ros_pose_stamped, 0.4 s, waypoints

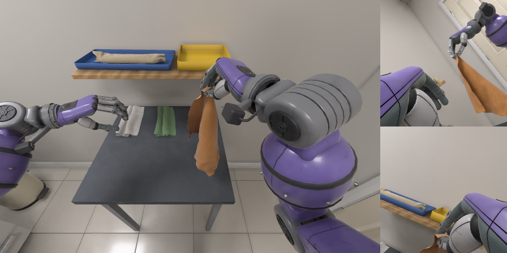R 484 -41 369, 52 40 -76, 81 6 58, 0, tips 15 46 122, 22 57 125, 4 54 124, -13 51 122. L 487 212 262, 25 -66 -71, -24 66 -71, 35, tips 15 -22 124, 21 -72 125, 4 -72 125, -13 -73 122. Base. Head 0 45. Camera 166 0 561, 71 0 -70, 0 -100 0
right_pose: {position: {x: 0.4841, y: -0.0410, z: 0.3687}, orientation: {x: 0.596, y: 0.724, z: 0.340, w: 0.077}}
right_gripper: {position: 0.0000}
right_thumb: {thumb_x: 0.0147, thumb_y: 0.0461, thumb_z: 0.1218}
right_index: {index_x: 0.0221, index_y: 0.0565, index_z: 0.1252}
right_middle: {middle_x: 0.0040, middle_y: 0.0541, middle_z: 0.1242}
right_ring: {ring_x: -0.0126, ring_y: 0.0509, ring_z: 0.1218}
left_pose: {position: {x: 0.4865, y: 0.2121, z: 0.2623}, orientation: {x: -0.162, y: 0.909, z: -0.377, w: 0.068}}
left_gripper: {position: 0.0350}
left_thumb: {thumb_x: 0.0146, thumb_y: -0.0217, thumb_z: 0.1242}
left_index: {index_x: 0.0208, index_y: -0.0716, index_z: 0.1250}
left_middle: {middle_x: 0.0041, middle_y: -0.0718, middle_z: 0.1252}
left_ring: {ring_x: -0.0126, ring_y: -0.0725, ring_z: 0.1215}
base: {forward: 0.0000, left: 0.0000, turn_left: 0.000}
head: {pan: -0.001, tilt: 0.780}

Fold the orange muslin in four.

right_pose: {position: {x: 0.4850, y: -0.0405, z: 0.3727}, orientation: {x: 0.615, y: 0.708, z: 0.343, w: 0.055}}
right_gripper: {position: 0.0004}
right_thumb: {thumb_x: 0.0170, thumb_y: 0.0597, thumb_z: 0.1153}
right_index: {index_x: 0.0204, index_y: 0.0436, index_z: 0.1201}
right_middle: {middle_x: 0.0046, middle_y: 0.0507, middle_z: 0.1225}
right_ring: {ring_x: -0.0126, ring_y: 0.0507, ring_z: 0.1218}
left_pose: {position: {x: 0.4865, y: 0.2119, z: 0.2624}, orientation: {x: -0.162, y: 0.909, z: -0.377, w: 0.068}}
left_gripper: {position: 0.0353}
left_thumb: {thumb_x: 0.0147, thumb_y: -0.0214, thumb_z: 0.1242}
left_index: {index_x: 0.0207, index_y: -0.0716, index_z: 0.1250}
left_middle: {middle_x: 0.0041, middle_y: -0.0714, middle_z: 0.1251}
left_ring: {ring_x: -0.0126, ring_y: -0.0728, ring_z: 0.1215}
base: {forward: 0.0001, left: 0.0000, turn_left: 0.000}
